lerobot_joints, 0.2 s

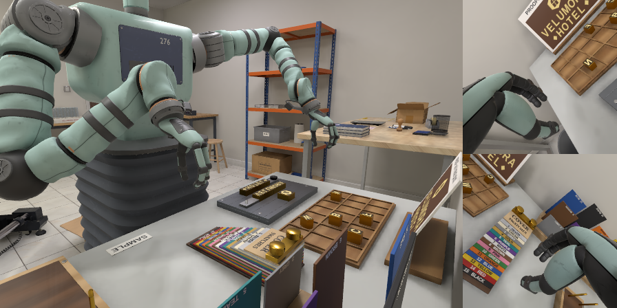R joints 19 22 -38 136 53 -140 105, 351 -111 151, 0 1 -100, 100 -7 0, 35, tips 13 16 104, 18 63 105, 3 63 105. L joints 88 102 -124 121 35 -27 88, 385 425 143, 0 0 -100, -100 0 0, 34, tips 13 -16 105, 20 -63 105, 5 -63 106. Torso joints 318. Base. Camera 714 -420 303, -64 74 -22, 76 65 0
{"right_j1.pos": 18.8, "right_j2.pos": 21.9, "right_j3.pos": -38.4, "right_j4.pos": 136.4, "right_j5.pos": 52.9, "right_j6.pos": -140.4, "right_j7.pos": 105.2, "right_grip.pos": 44, "right_thumb_x.pos": 12.7, "right_thumb_y.pos": 15.5, "right_thumb_z.pos": 104.3, "right_index_x.pos": 17.7, "right_index_y.pos": 63.2, "right_index_z.pos": 105.1, "right_middle_x.pos": 3.3, "right_middle_y.pos": 63.5, "right_middle_z.pos": 105.5, "left_j1.pos": 87.5, "left_j2.pos": 102.2, "left_j3.pos": -124.3, "left_j4.pos": 120.9, "left_j5.pos": 35.0, "left_j6.pos": -27.5, "left_j7.pos": 87.7, "left_grip.pos": 43, "left_thumb_x.pos": 13.0, "left_thumb_y.pos": -16.0, "left_thumb_z.pos": 104.6, "left_index_x.pos": 19.9, "left_index_y.pos": -63.0, "left_index_z.pos": 105.4, "left_middle_x.pos": 5.5, "left_middle_y.pos": -63.0, "left_middle_z.pos": 105.5, "t1.pos": 317.6, "forward.pos": 0.0, "left.pos": 0.0, "turn_left.pos": 0.0}

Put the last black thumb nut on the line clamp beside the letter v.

{"right_j1.pos": 16.2, "right_j2.pos": 31.5, "right_j3.pos": -31.6, "right_j4.pos": 139.1, "right_j5.pos": 56.1, "right_j6.pos": -133.0, "right_j7.pos": 100.8, "right_grip.pos": 44, "right_thumb_x.pos": 12.8, "right_thumb_y.pos": 15.3, "right_thumb_z.pos": 104.4, "right_index_x.pos": 17.7, "right_index_y.pos": 63.4, "right_index_z.pos": 105.1, "right_middle_x.pos": 3.6, "right_middle_y.pos": 63.1, "right_middle_z.pos": 104.9, "left_j1.pos": 87.5, "left_j2.pos": 102.2, "left_j3.pos": -124.3, "left_j4.pos": 120.9, "left_j5.pos": 35.0, "left_j6.pos": -27.5, "left_j7.pos": 87.7, "left_grip.pos": 43, "left_thumb_x.pos": 13.1, "left_thumb_y.pos": -16.0, "left_thumb_z.pos": 104.6, "left_index_x.pos": 19.3, "left_index_y.pos": -62.7, "left_index_z.pos": 105.3, "left_middle_x.pos": 5.5, "left_middle_y.pos": -62.9, "left_middle_z.pos": 105.6, "t1.pos": 317.4, "forward.pos": 0.0, "left.pos": 0.0, "turn_left.pos": 0.0}
